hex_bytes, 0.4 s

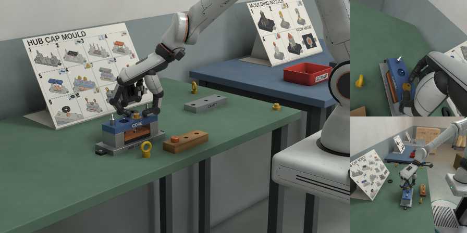R -117 536 1599, -4 100 -3, -100 -4 -2, 15, tips 25 40 155, 25 90 157, 9 64 89, -14 61 80, -31 59 72. Base. Camera 608, 0 32 95, 100 1 0

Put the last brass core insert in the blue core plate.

7FB7FE78F7EE7FD80EDE27FF7F37FE8048178008007F584080F7F58337F27F4826800800800
